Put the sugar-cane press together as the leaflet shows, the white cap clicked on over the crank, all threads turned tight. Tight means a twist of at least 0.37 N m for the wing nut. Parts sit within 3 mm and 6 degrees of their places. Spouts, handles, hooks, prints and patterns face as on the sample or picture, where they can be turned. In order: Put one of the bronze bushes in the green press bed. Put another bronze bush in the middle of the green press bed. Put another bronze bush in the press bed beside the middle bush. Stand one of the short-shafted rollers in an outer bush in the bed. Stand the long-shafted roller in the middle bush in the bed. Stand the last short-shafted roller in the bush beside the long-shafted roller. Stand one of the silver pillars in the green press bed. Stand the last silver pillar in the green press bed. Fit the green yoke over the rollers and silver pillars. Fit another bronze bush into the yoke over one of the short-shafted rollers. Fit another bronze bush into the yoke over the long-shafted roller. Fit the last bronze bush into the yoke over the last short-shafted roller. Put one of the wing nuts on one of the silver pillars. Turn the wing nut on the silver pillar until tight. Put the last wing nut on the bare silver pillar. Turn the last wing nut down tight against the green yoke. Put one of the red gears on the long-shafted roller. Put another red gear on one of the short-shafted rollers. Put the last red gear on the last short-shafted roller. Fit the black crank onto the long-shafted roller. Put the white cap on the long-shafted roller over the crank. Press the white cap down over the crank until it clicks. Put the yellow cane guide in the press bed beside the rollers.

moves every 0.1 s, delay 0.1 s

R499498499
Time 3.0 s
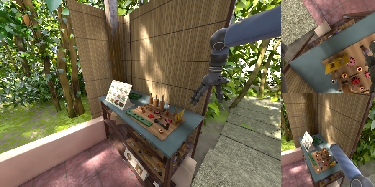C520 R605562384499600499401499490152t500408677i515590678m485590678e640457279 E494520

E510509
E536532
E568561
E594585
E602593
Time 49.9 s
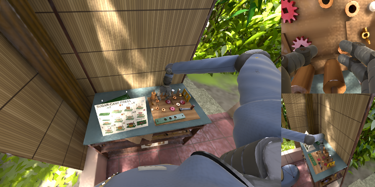C546 R559691417499600500400499504040t500468676i515531678m485531678e638556359 E487546

R496485500500481499500
R495485501500481500500
R496486501500481500500
R496488500499481500500
R496488500499481500500
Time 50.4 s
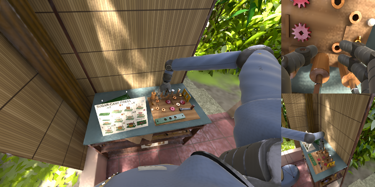C546 R558683418500600500406500465040t500468676i515531678m485531678e637551359 E487546

R496488500500482500500e495489503
R496489500500482499500
R496489500500481499500
R497491500500481500500
R498492500500481500500
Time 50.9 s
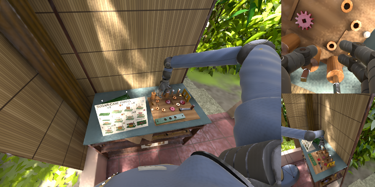C546 R556678418500600499422500437040t500468676i515531678m485531678e635546361 E487546

R498492500500481500500
R497492500500481500500
R496493500500481500500e496492502
R496494500500481500500
R497494500500481500500
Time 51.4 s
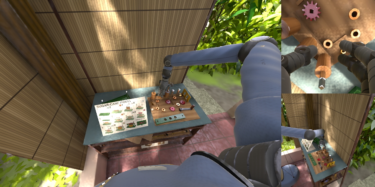C546 R555675419500600499450499413040t500468676i515531678m485531678e634542361 E487546

R497494500500482500500
R497495500500482500500
R497496500501481500500
R497498500501481500500
R497498500500481500500
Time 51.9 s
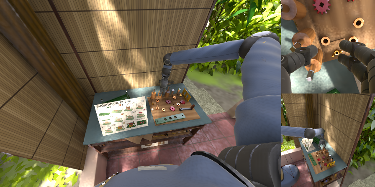C546 R554672420500600500484500401040t500468676i515531678m485531678e633539362 E487546

R497498500500481500500e493495504
R497499500500481499500
R497500500500481499500
R496501500500481500500
R496500500500481500500
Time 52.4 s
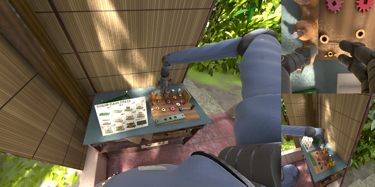C546 R553673420500600500520499402040t500468676i515531678m485531678e630537363 E487546

R497501499500482500500
R497503499500482500500
R497504500500481500500
R496504500500481500500
R496504500501481500500e499509502
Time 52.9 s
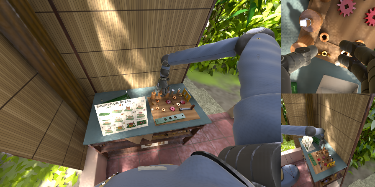C546 R551675421500600499553499415040t500468676i515531678m485531678e628536365 E487546

R496505500501481500500e499512502
R496506500500481500500e497510503
R496507501500481500500e494504504
R496507501500481500500
R496508500500481500500
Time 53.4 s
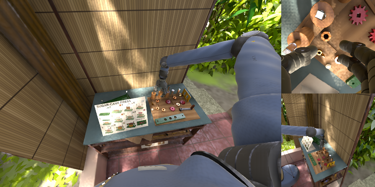C546 R549680422500600500582500443040t500468676i515531678m485531678e625539367 E487546

R496508500500481500500
R496509500500481500500e497511503
R496509500500482500500e500518502
R497510500500482500500
R497508501501481500500
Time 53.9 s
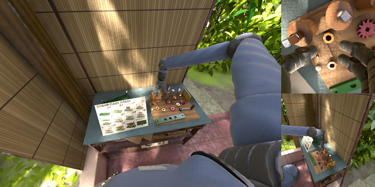C546 R548685423500600499596500472040t500468676i515531678m485531678e624543368 E487546

R497508500501482500500
R498512499500488500500
R499518499500494500500
R499519499
R499516499
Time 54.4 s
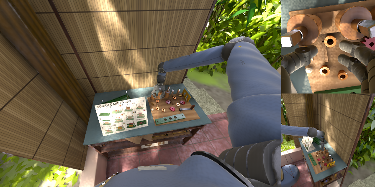C546 R547693423500600500600500498040t500468676i515531678m485531678e621547370 E487546

R499512498
R499508499
R499505499
R499502499
R499500499
